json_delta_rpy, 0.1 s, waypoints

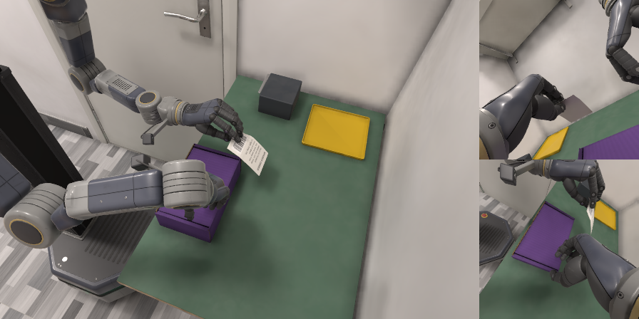R 543 -92 955, -14 -21 -97, 9 97 -22, 30, tips 15 24 124, 21 70 125, 4 70 125, -13 71 121, -27 73 109. L 566 97 995, 87 -1 -49, -49 1 -87, 0, tips 15 -41 124, 21 -52 125, 4 -53 125, -12 -48 121, -27 -50 109. Base. Camera 732 -381 1605, -18 56 -81, 94 33 2

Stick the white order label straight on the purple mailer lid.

{"right": {"position": {"x": 0.7, "y": 0.9, "z": -0.5}, "thumb": {"thumb_x": 0.1, "thumb_y": -0.3, "thumb_z": 0.1}, "index": {"index_x": 0.0, "index_y": 0.3, "index_z": -0.1}, "middle": {"middle_x": 0.0, "middle_y": 0.2, "middle_z": 0.1}, "ring": {"ring_x": 0.0, "ring_y": -0.1, "ring_z": 0.0}, "little": {"little_x": -0.3, "little_y": 0.2, "little_z": 0.0}}, "left": {"position": {"x": -55.2, "y": -77.4, "z": 0.9}, "rotation": {"roll": -0.2, "pitch": 0.1, "yaw": -1.4}, "thumb": {"thumb_x": 0.9, "thumb_y": -8.4, "thumb_z": -2.9}, "index": {"index_x": -0.5, "index_y": 6.3, "index_z": -2.5}, "middle": {"middle_x": 0.2, "middle_y": 2.4, "middle_z": -1.1}, "ring": {"ring_x": -0.5, "ring_y": 0.2, "ring_z": -0.1}, "little": {"little_x": 0.0, "little_y": 0.1, "little_z": 0.0}}, "base": {"forward": 0.8, "left": 0.0, "turn_left": 0.0}}
